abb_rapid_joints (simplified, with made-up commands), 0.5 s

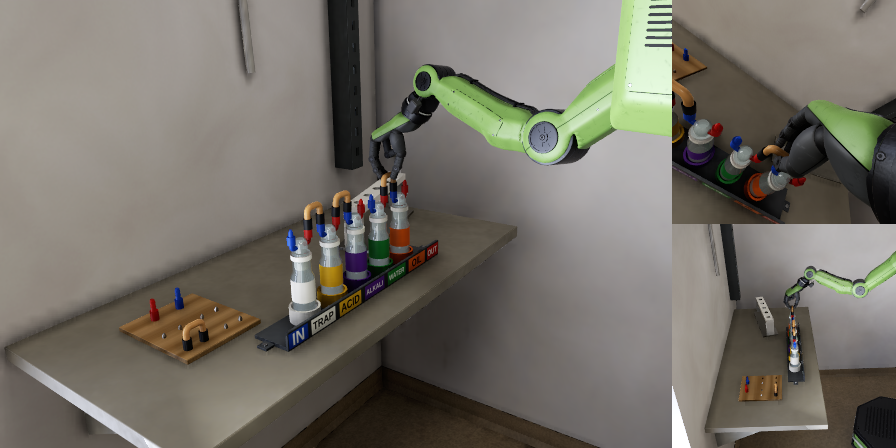R joints 43 -12 68 -76 -14, 684 -26 1012, -1 0 -100, 94 33 -1, 12, tips 15 35 124, 23 62 125, 6 62 125, -10 43 56. Torso joints 811. Base. Camera -316 761 1344, 79 -51 -33, -55 -83 -4
MoveAbsJ [43.1,-11.6,68.0,-76.0,-14.0], v10, fine, tool0;
g_MoveTo 12.1;
Set_thumb [15.4,35.0,123.8];
Set_index [23.2,62.4,124.8];
Set_middle [5.9,61.6,124.5];
Set_ring [-10.0,42.9,55.9];
Set_torso [810.8];
Set_base [0.0,0.0,0.0];

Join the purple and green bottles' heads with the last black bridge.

MoveAbsJ [42.7,-11.4,75.3,-82.1,-13.8], v80, fine, tool0;
g_MoveTo 19.4;
Set_thumb [15.4,28.4,124.3];
Set_index [23.6,64.9,125.4];
Set_middle [6.0,65.2,125.1];
Set_ring [-10.0,41.3,62.7];
